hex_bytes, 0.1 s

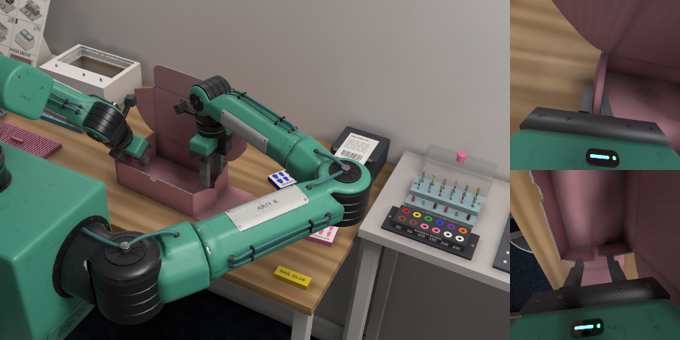R -66 909 1155, 0 100 -1, 47 1 88, 45. L -248 971 1291, 28 83 48, 86 0 -51, 10. Base. Camera 993, 2 61 79, 100 -4 0

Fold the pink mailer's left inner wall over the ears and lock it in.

78A7E779C80280193EDA68027FA7F9800800800ED4800800800
